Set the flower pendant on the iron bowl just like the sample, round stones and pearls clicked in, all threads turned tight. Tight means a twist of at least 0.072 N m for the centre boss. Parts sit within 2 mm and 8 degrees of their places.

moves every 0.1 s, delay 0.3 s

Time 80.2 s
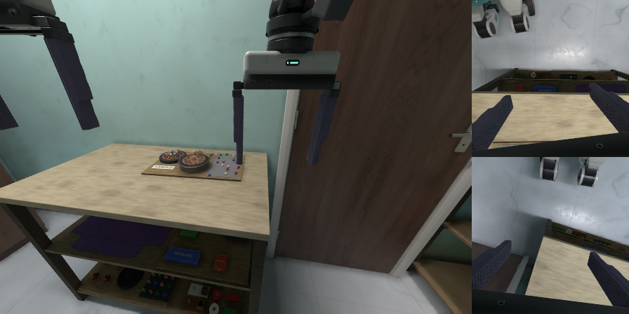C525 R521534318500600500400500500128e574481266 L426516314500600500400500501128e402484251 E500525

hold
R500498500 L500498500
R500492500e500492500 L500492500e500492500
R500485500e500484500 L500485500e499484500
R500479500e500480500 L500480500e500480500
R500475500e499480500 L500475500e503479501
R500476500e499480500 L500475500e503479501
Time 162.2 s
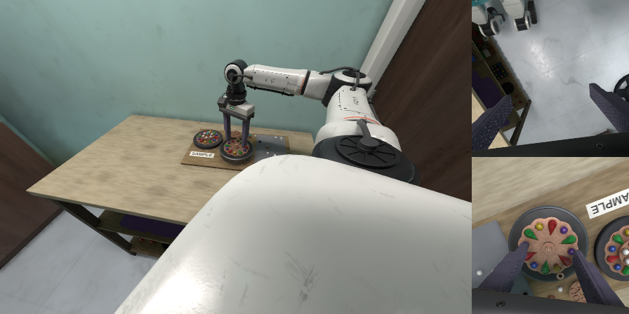C543 R503602383499600500422499563075e571537349 L389509205500600500451500413128e432477154 E439543

R500503500
R500506500
R500508500
R500510500
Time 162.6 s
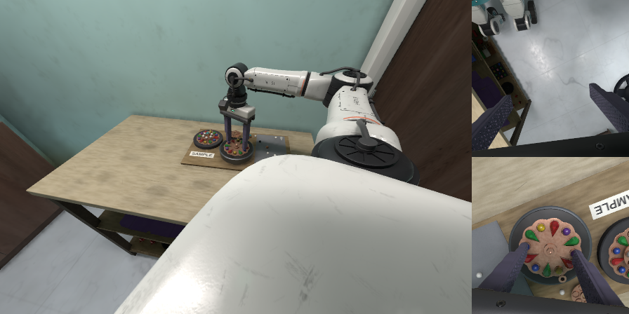C543 R503604383500600500422500563075e571537349 L389509205500600500451500413128e432477154 E439543

R500514500
R500517500
R500517500
R500517500500500500500
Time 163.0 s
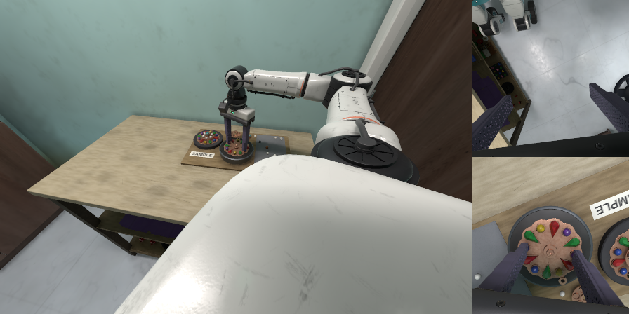C543 R503606383499600500422499563075e571537350 L389510205500600501451501413128e432477155 E439543

hold
hold
R500501500
R500488500500502500500
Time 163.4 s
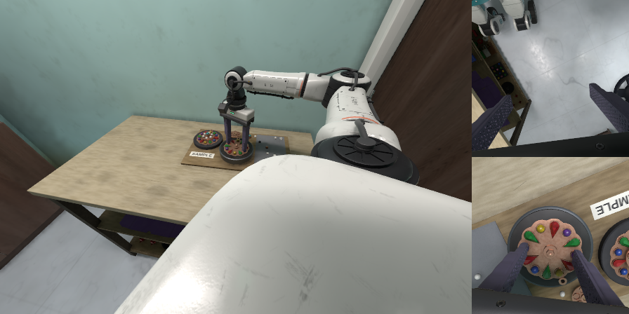C543 R503606383500600500422500563075e570537350 L389510205500600501451501413128e432477155 E439543

R500486500500511501500
R500492499500522501500
R500498500500534500500
R500500501500542500500
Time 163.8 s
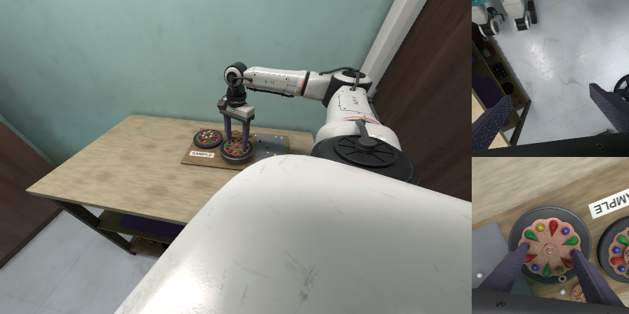C543 R504602382500600500427500568075e571537349 L389509205500600500450500413128e432477154 E439543

R500500501500545500500
R500500500500544500500
R500500500500534500500
R500501500500522500500
